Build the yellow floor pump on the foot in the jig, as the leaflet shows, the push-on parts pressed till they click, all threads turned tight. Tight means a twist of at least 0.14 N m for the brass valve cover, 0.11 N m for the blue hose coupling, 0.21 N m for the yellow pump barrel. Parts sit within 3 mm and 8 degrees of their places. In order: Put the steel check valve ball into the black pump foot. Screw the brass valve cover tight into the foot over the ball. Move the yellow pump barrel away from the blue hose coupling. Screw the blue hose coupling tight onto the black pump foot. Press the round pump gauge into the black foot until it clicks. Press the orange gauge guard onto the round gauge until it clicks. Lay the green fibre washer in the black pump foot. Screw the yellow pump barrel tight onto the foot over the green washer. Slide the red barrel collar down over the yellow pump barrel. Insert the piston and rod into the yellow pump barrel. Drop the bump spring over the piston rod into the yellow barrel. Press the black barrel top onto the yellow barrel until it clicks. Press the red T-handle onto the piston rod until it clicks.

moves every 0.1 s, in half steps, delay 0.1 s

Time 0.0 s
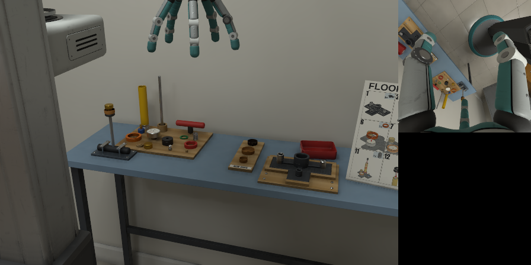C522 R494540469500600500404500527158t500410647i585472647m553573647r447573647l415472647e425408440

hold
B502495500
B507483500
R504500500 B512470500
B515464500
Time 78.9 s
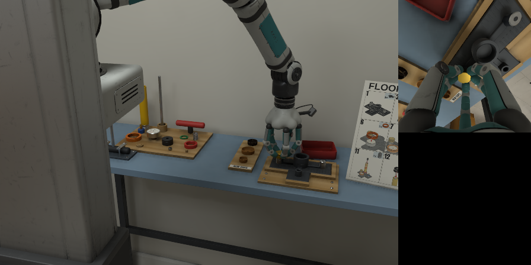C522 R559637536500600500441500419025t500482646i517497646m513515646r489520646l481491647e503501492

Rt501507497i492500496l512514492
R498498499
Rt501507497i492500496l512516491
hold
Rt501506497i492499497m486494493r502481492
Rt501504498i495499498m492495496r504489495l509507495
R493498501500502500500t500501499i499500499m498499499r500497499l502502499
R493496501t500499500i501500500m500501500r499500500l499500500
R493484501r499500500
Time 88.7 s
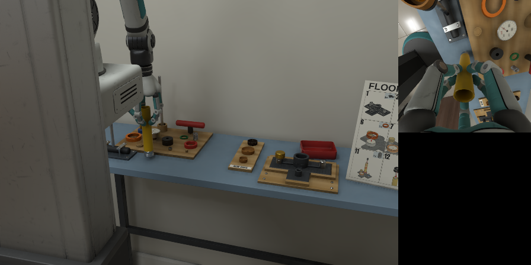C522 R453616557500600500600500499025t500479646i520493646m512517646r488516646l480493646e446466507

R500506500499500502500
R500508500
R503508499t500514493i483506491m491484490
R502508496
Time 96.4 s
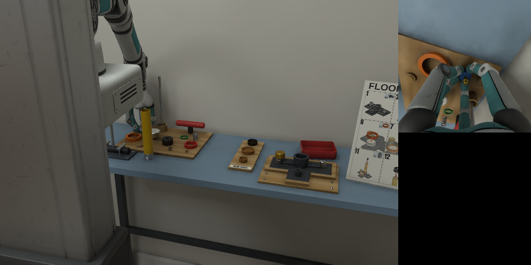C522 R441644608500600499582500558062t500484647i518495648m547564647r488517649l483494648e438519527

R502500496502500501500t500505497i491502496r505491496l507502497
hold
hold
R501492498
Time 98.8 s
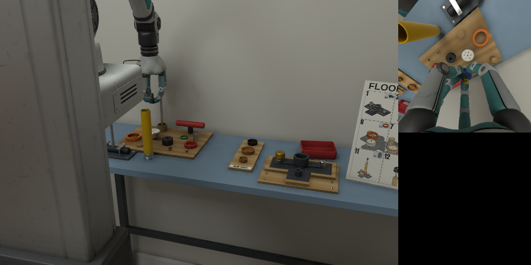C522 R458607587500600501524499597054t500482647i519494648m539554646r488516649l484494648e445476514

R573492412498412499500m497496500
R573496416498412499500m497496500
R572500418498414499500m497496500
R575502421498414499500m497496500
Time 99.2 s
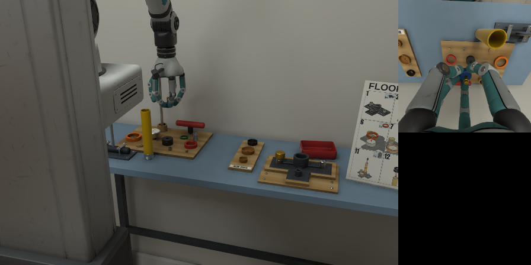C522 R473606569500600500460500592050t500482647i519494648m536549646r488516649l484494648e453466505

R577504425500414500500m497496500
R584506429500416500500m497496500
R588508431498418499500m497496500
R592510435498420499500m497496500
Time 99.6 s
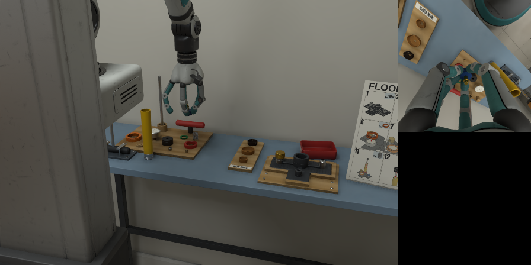C522 R490607553500600500414500551046t500482647i519494648m532545646r488516649l484494648e462462499

R601512440500420500500m497496500
R611516443500424500500m497496500
R618518446501430498500m497496500
R623520454501444498500m497496500
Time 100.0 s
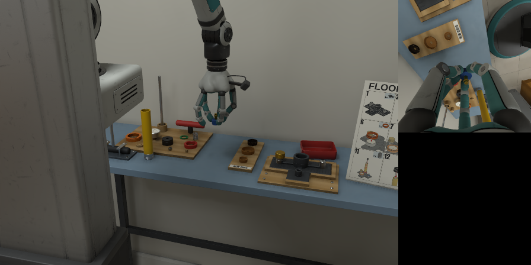C522 R512610540499600500400499496042t500482647i519494648m529540646r488516649l484494648e475464493

R625522463499468497500m497496500
R626524471499486497500m497496500
R626526478m497496500
R626528482m497496500
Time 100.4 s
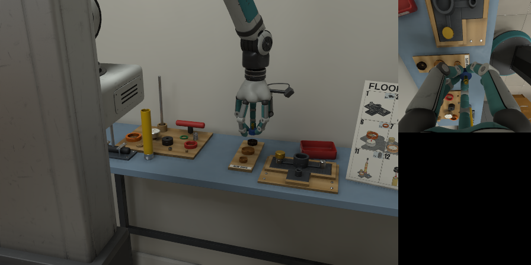C522 R540616532500600500403500474038t500482647i519494648m526535647r488516649l484494648e489473489

R627530485m497496500
R626530487m497496500
R622532487m497496500
R615534487m497496500
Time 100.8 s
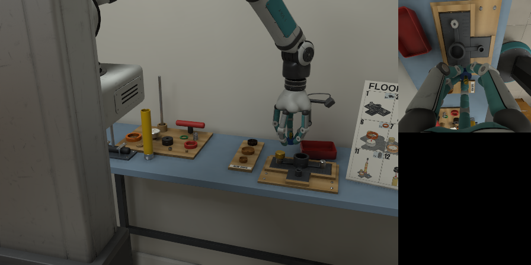C522 R567623529500600500403499475034t500482647i519494648m522531647r488516649l484494648e503490486

R598536490m497496500
R581534492m497496500
R552530495m497496500
R526524498m497496500
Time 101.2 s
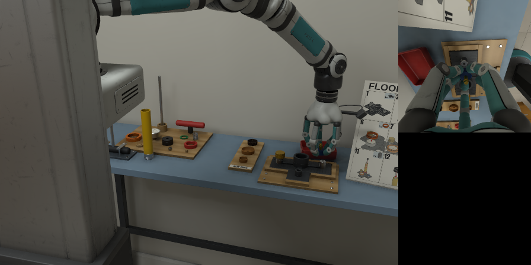C522 R588631526500600500403499475031t500482647i519494648m519526647r488516649l484494648e511513483

R510512498m497496500
Rm497496500
Rm497496500
Rm497496500
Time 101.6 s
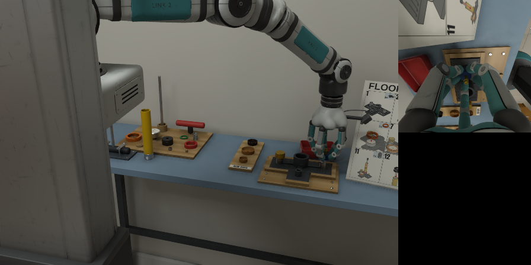C522 R590633526500600500403500475027t500482647i519494648m515521647r488516649l484494648e512521482

Rm497496500
Rm497496500
Rm497496500
Rt500504498i491503495m497496497r506492495l507503496
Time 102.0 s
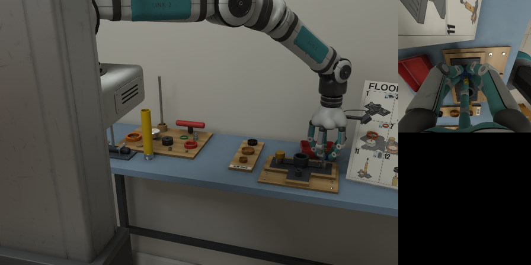C522 R590633526500600500403500475024t500482647i519494648m513518647r488516649l483494648e512521482

Rt500510495i482506490m492489493r512484490l516506491
Rt500516491i475509484m487483487r516477483l524508485
Rt500517490i473510482m486481486r517476481l525509483
hold
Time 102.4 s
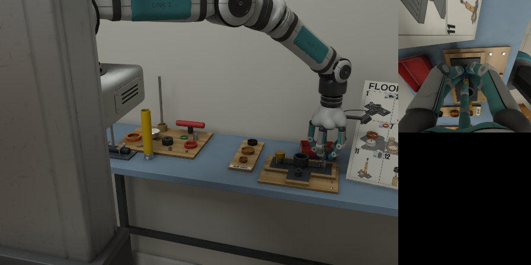C522 R590633526500600500403500475020t500484646i517494648m512516646r490515648l485494647e512521482

hold
Rr516477482l523509484
hold
R496498500
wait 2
R498496499
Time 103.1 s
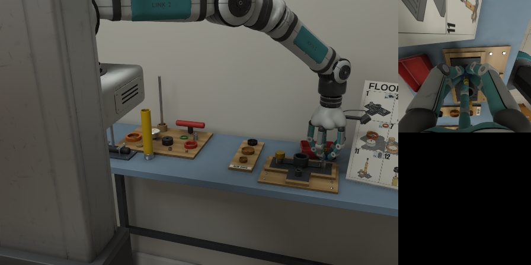C522 R590634526500600500403500475020t500484646i517494648m512516646r490515648l486494647e512520483

hold
R496498500
R494502499
R494504499
R495506497
R496506498
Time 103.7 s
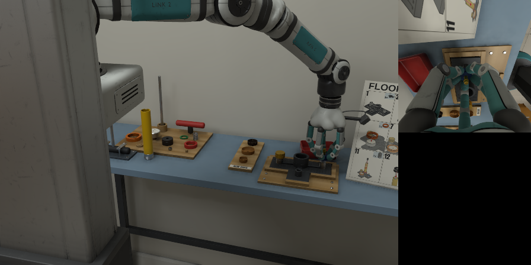C522 R589634527500600500403500475020t500484646i517494648m512516646r490515648l486494647e512520483

R496506498
R498506499
R498508499
R496508498
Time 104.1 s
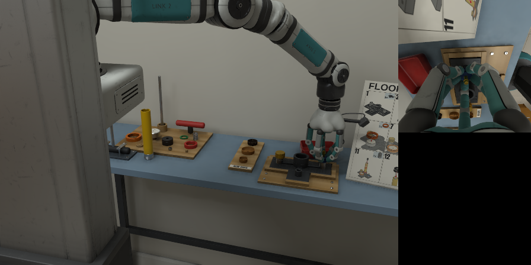C522 R589636527500600500403500475020t500484646i517494648m512516646r490515648l486495647e512522483

R498510499
R498506499
R498498499
hold
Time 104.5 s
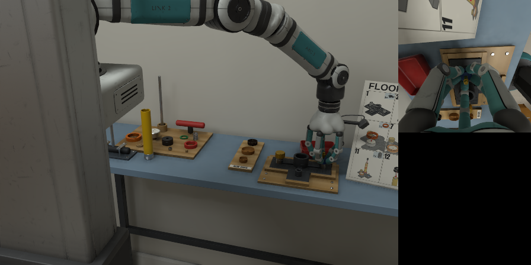C522 R589637526500600500403500475020t500484646i518494648m512516646r490515648l486495646e512524483

R498498499
hold
hold
hold
R498498499500506500500t500513493i476509485m488484489r514479486l520508488
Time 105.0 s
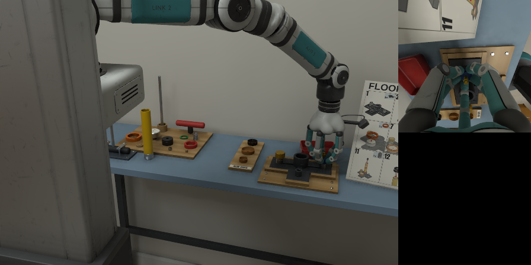C522 R589637526500600500403500475020t500484646i518494648m512516646r490515648l486494647e512523483

R498498499500514500500t500512493i478508486m490486490r512481487l518507489
R498498499500528500500t500511494i480508488m491487491r511483488l516506490
R500498500501544498500t500510495i481508489m491488493r511483490l515506491
R499498497501570498500t500509495i482507490m491489493r510484490l514505492
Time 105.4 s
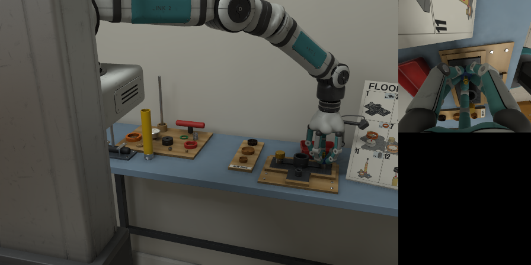C522 R589637526500600499401500486021t500484646i518494648m513516646r490515648l485495647e512524483

R499498497500594500500i483507490m492490493l513505492
R499500497500606500500m492490494r509485491
R499498497501608498500t500508496l513505493
R497498496501608498500i483507491
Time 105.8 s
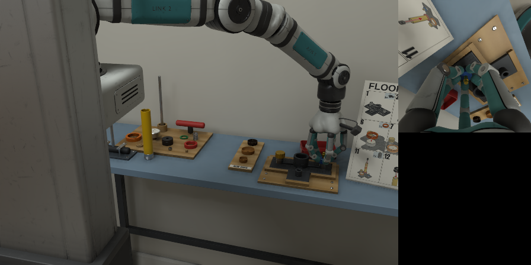C522 R589637526500600500412500547021t500484646i518494648m513516646r490515648l485495647e512524482

R497500496500608500500m492491494l513504493
R497500496500606500500i484507491
R496500498500606500500
R496500498500608500500
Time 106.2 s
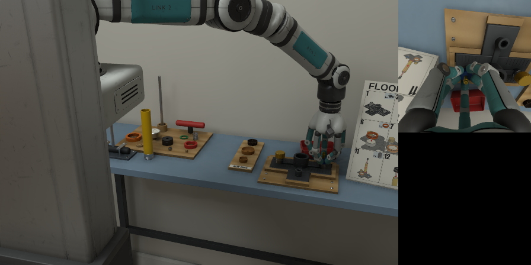C522 R589637526500600500472500596021t500484646i518494648m512516646r489515648l485494647e512523482

R496500498500608500500
R496500498500608500500m493491495r508486492l512505493
R496500498500608500500
R496500498500608500500
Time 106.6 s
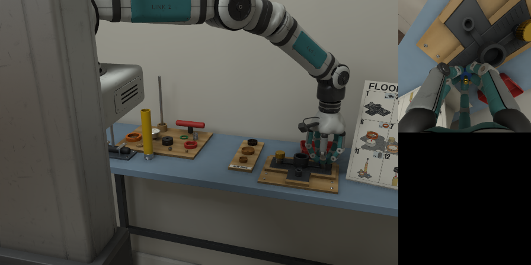C522 R589637525500600500549500587021t500484646i518494648m512516646r489515648l485494647e512522482

R496500500500608500500
R496500500500606500500
R497500501500606500500
R497500501500608500500
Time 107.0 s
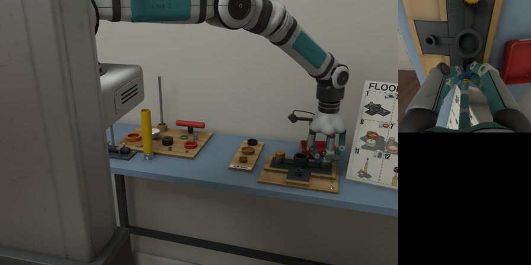C522 R588637525500600500597500526021t500484646i518494648m512516646r489515648l485494647e512522482

R497500501500608500500
R497500501500608500500
R497500501500608500500
R497500501501608498500
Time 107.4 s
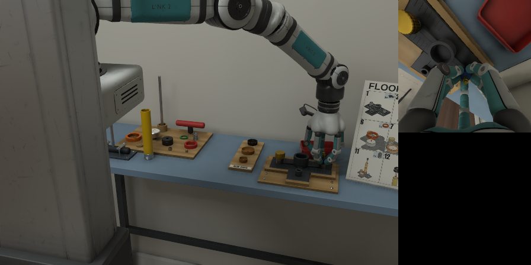C522 R588637526500600500586500449021t500483646i518494648m512516646r489514648l485494647e512522483

R497500501501608498500
R499500502500606500500
R500500500500606500500
R500500500500588500500
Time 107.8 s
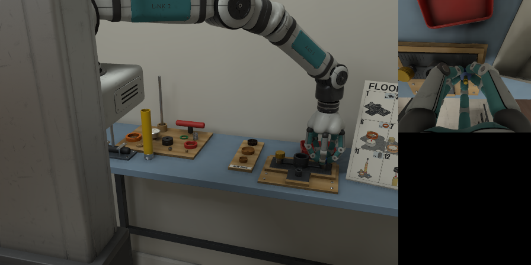C522 R588637526500600500523500403021t500484646i518494648m512516646r489515648l485494647e512522483

R498500499500562500500
R498500499500534500500
hold
hold
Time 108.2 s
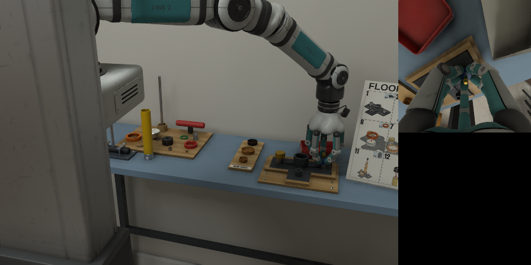C522 R588637526500600500475500403021t500484646i518494648m512517646r489515648l485494647e512523483

R498500499501494498500t500507496i486505492m495493496r508489493l511504494
R498500499501486498500t500503498i494502497m498497498r504495497l505502497
R498500499500472500500t500499500i501500500m501500500r500499500l499500500
R498500499500454500500r500500499
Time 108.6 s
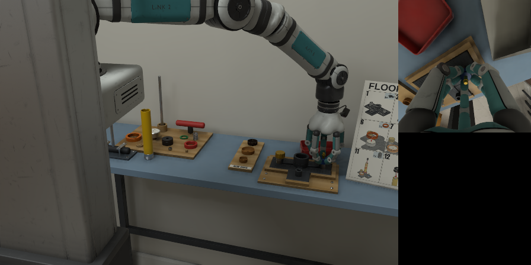C522 R588637527500600500478500403022t500484646i518494648m512517646r488515648l485494647e512523483

R498500499500428500500t500499500m501500500r500500499
R498500499500404500500t500499500i501499500m501500500r500501500l499500500
R499498497500392500500t500498500i502499500m502501500r500502500l498500500
R499496497500392500500t500494500i506498499m504505499r498505499l493498499
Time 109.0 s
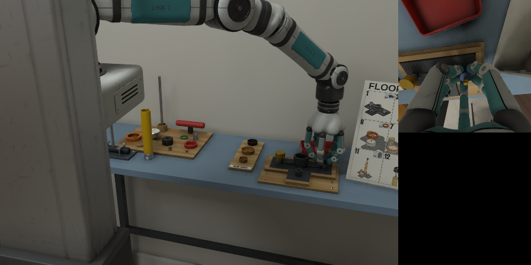C522 R588638527500600500527500404026t500482646i519494648m513518646r486516648l483493648e512523483

R499496497500392500500i504499499m503505500r498505498l493499499
R496498498500392500500m502503500r499503498
R496498498500392500500m500500501r500501499l498500500
R498496499500392500500r501499500l501500500
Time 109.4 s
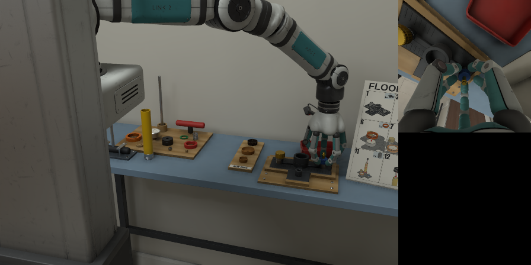C522 R588638526500600500588500453036t500476646i523492647m516522646r485521647l476492647e512523483

R498496499500392500500m498498500
R497498496500394500500m498498500
R497498496500394500500
R498496499500392500500i499500500m499499500
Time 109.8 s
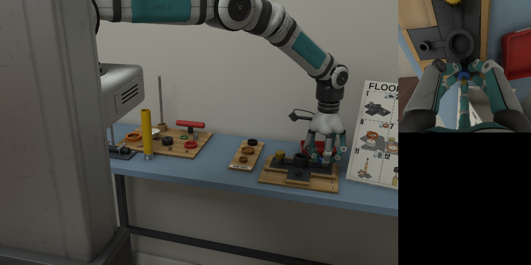C522 R588638526500600500595500530034t500476646i524492647m515521647r486520647l477492647e512523483

R498496499500392500500
R498498499500392500500
R496498498500392500500
R496496498500392500500
